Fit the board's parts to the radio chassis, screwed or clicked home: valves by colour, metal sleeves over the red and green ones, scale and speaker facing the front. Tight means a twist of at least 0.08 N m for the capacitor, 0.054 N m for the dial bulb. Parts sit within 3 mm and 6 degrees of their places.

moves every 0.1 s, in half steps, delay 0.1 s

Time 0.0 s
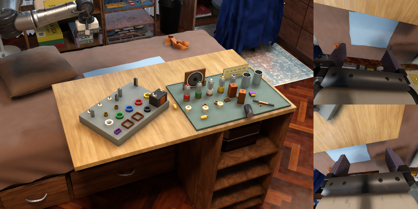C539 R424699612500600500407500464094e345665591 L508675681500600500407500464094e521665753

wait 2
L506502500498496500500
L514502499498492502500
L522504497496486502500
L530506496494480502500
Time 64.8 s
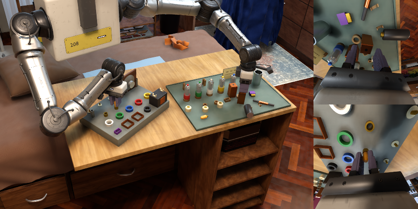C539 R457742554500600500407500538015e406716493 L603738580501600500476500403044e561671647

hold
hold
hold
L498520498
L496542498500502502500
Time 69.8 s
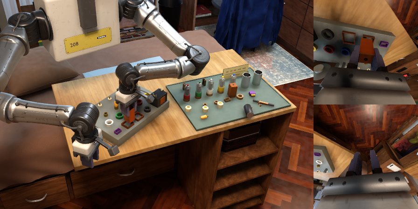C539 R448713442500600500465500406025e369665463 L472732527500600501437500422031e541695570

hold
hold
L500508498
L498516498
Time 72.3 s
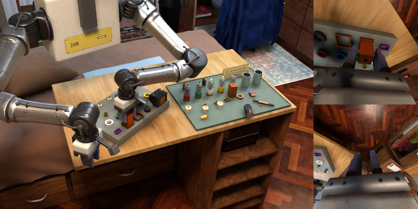C539 R448713442500600500465500406025e369665463 L471738527499600500437499423042e540699571

L502452500500498500486
L514438503500492500500
L529446508500486500500e528452502
L547472515500476498500e541448521
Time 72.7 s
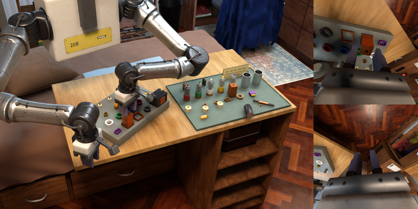C539 R448713442500600500465500406025e369665463 L473729527499600500439499420042e541695570

L565500518502468498500e545468547
L584522525502466500500e547492577
L598530528500466500500e548498595
L606530531500464500500e547494603
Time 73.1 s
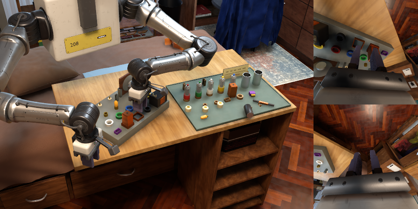C539 R448713442500600500465500406025e369665463 L487729531500600500458500409028e550689579

L608530531500464500500e538490600
L608532529500464500500
L606530529500464498500
L606530531500464498500e516496589
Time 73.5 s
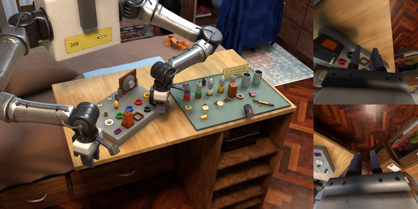C539 R448713442500600500465500406025e369665463 L510735537500600500482500402028e559687599

L606530531500464500500e511492583
L606532531500466500500
L606530529500466498500
L606530529500464498500
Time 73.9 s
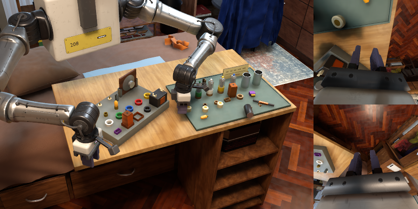C539 R448713442500600500465500406025e369665463 L532742543500600500508500400028e562685617

L604530528500464500500
L594530526500468500500
L580526523500472498500
L561524518500478498500
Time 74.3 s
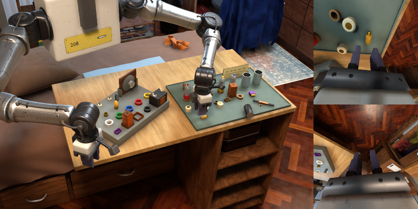C539 R448713442500600500465500406025e369665463 L552748549500600500531500405028e562683627

L545520513500484500500
L524512506
hold
L500500500
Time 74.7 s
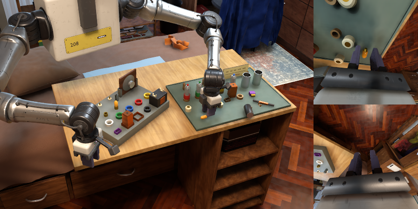C539 R448713442500600500465500406025e369665463 L560751551500600500540500408028e562683630

hold
L500502500
L498514498
L496526498500502500500e499506490
L496530498
